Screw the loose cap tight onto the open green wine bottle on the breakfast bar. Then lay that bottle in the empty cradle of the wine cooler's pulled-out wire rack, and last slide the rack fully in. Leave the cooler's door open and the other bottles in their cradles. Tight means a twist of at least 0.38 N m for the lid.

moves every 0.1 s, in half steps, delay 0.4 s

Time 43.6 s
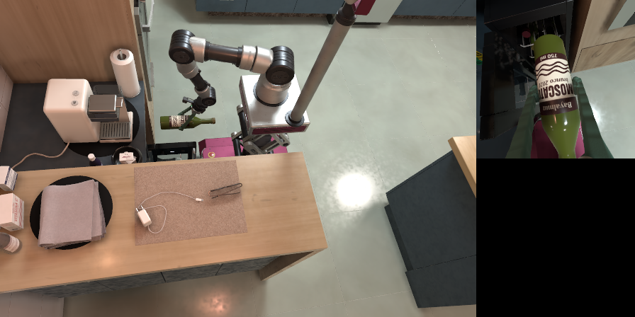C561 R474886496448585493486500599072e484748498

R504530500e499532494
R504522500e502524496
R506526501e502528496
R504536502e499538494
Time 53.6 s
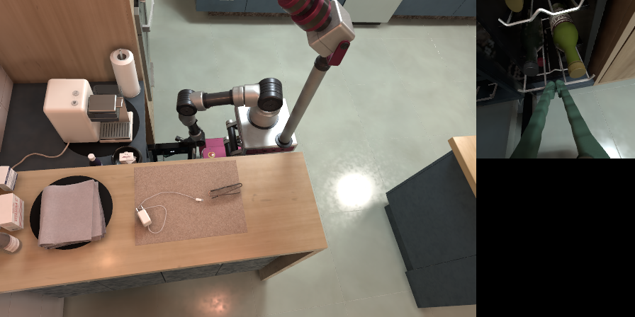C561 R446959483424564488485500599000e488831492

R455496492500500504500
R465498493500500504500
R471498494
R480498496
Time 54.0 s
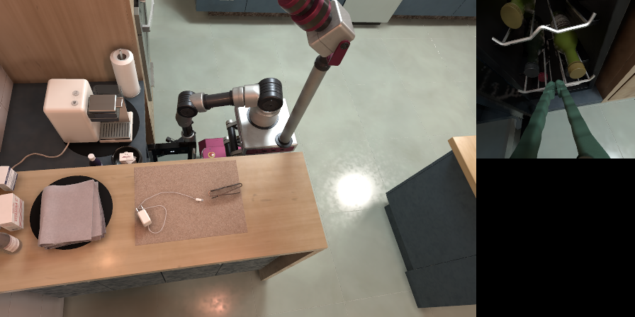C561 R430959480420559487484500599000e489833491

R484498497
R488498497
R492498499
R494498499
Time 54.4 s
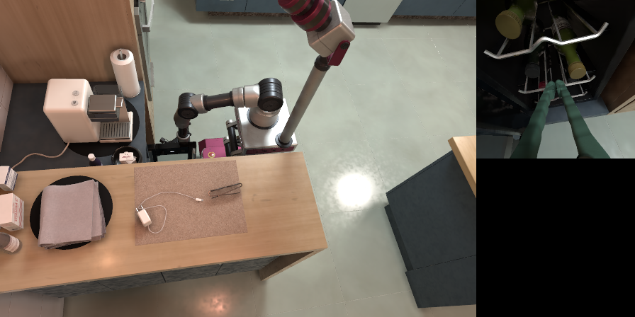C561 R423959479419557487484500599000e489834490

hold
hold
R500496500
R508494501
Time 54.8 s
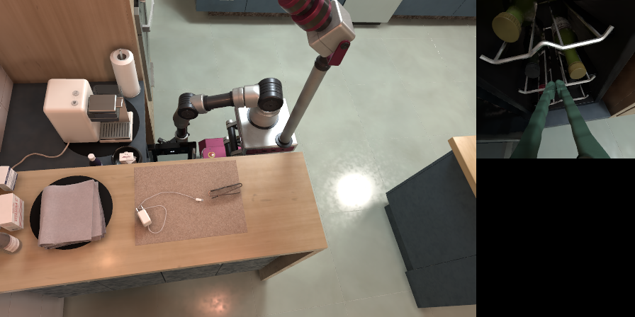C561 R421959479419557487485500599000e489834490

R522494504
R537490507
R551482508
R565474510500500500540
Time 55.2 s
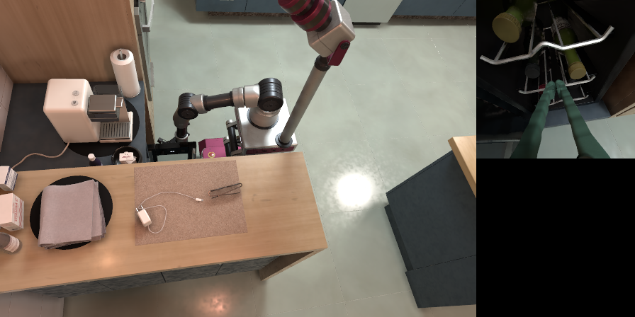C561 R421959479419557487485500599000e489834490

R573468514500500500540
R575464513500500500540
R577458513500500500540
R575456513500500502540
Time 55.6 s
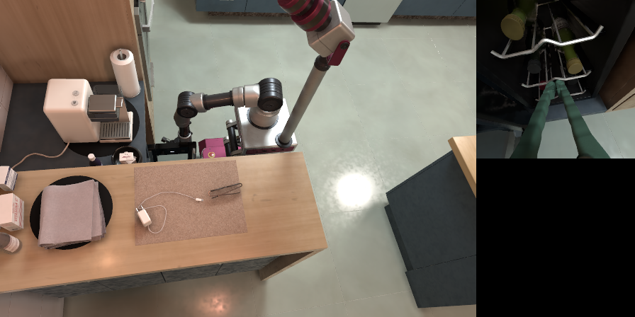C561 R430956480419557487484500599000e488830491

R565462510500500502539
R553468507
R537478505
R522488504
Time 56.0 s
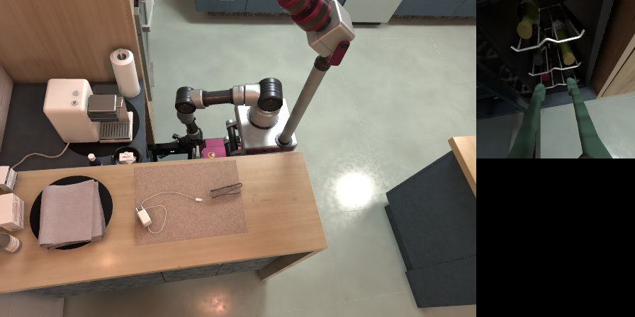C561 R446948483419558487485500599069e486824493

R512494503
hold
hold
hold
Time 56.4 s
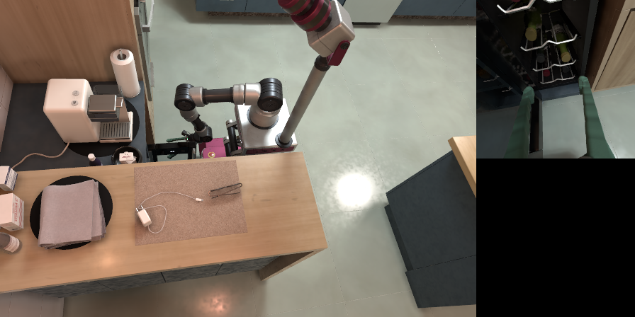C561 R456942484419557488485500599096e486822494

hold
hold
R500498500
hold
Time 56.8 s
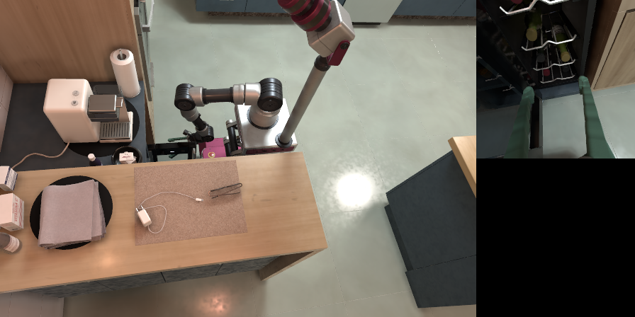C561 R457942485419557487485500599096e486822494

hold
hold
hold
hold
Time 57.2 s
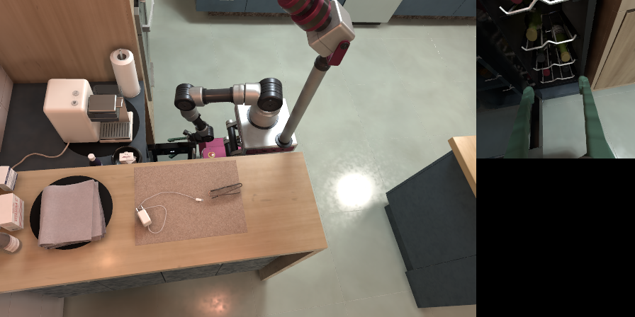C561 R457942485419557487485500599096e486822494

hold
hold
hold
hold
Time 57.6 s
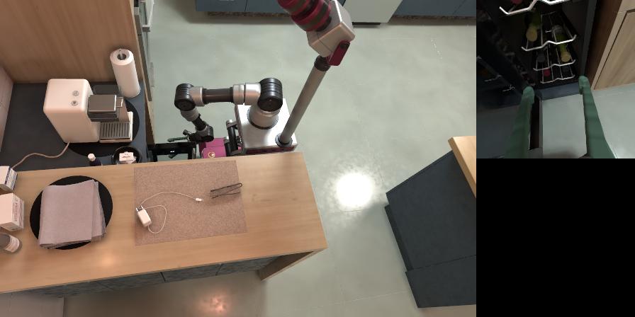C561 R457942485419557487485500599096e486822494

hold
hold
hold
hold
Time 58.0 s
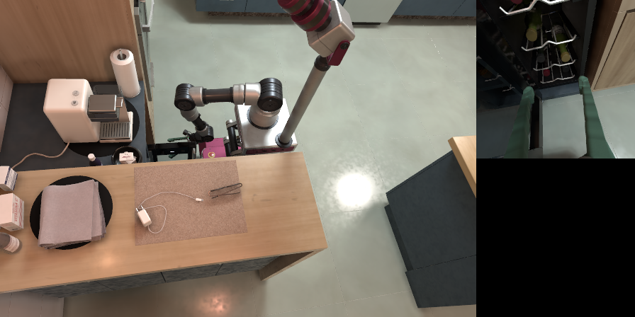C561 R457942485419557487485500599096e486822494

hold
hold
hold
hold
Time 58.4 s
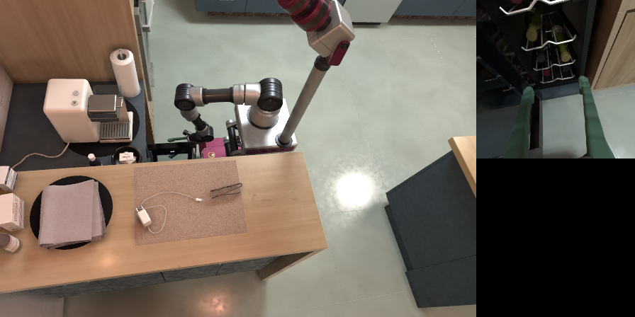C561 R457942485419557487485500599096e486822494

hold
hold
hold
hold
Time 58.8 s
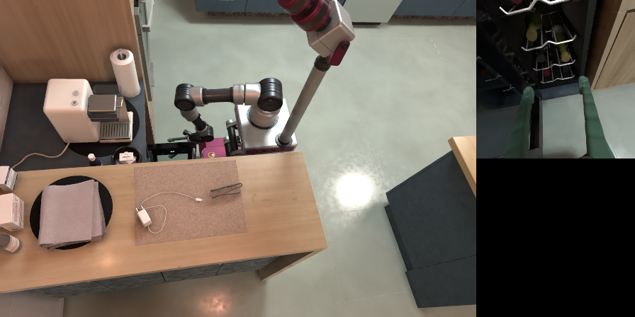C561 R457942485419557487485500599096e486822494

done
